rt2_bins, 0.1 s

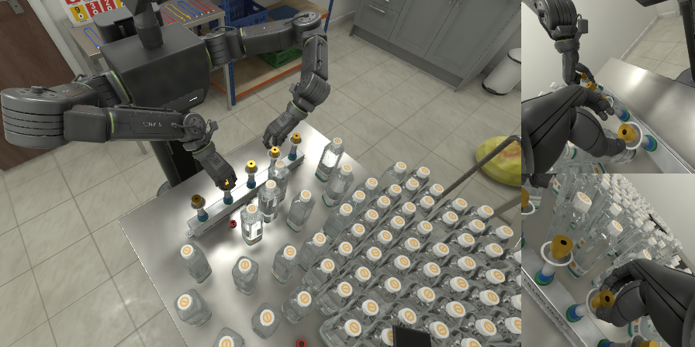R 446 -41 166, 0 -1 -100, 98 21 0, 19, tips 10 24 104, 21 54 105, 5 56 105, -9 36 47, -18 35 43. L 448 159 208, 0 0 -100, 19 98 0, 37, tips 13 -14 105, 20 -64 106, 5 -64 105, -8 -34 55, -18 -33 50. Base. Camera 831 -242 823, -43 38 -82, 64 77 3

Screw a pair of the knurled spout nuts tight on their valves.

0 128 128 128 129 129 157 198 126 125 128 128 130 128 128 130 128 128 128 128 128 128 128 128 128 128 128 128 128 137 128 128 128 128 128 128 128 128 128 128 128 128 128 128 128 128 128 128
